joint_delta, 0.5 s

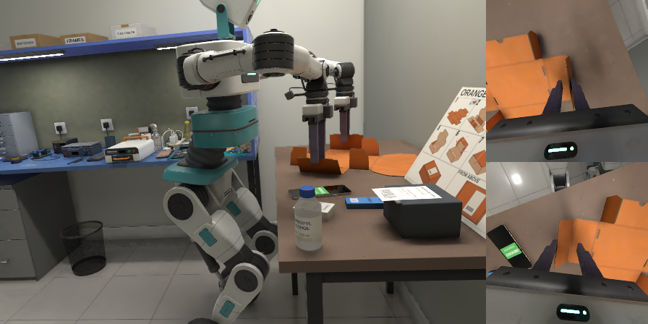R joints 93 33 -99 116 -90 83 -85, 376 -104 57, -1 -1 -100, 22 98 -1, 51. L joints 95 48 -102 106 -89 81 -135, 447 220 54, 0 1 -100, 22 98 1, 23. Torso joints 274. Base. Camera 492 -1135 303, -32 92 -23, 95 31 -8

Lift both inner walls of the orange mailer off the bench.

R499512499511494495499449 L497510501496503495487477 B500500500
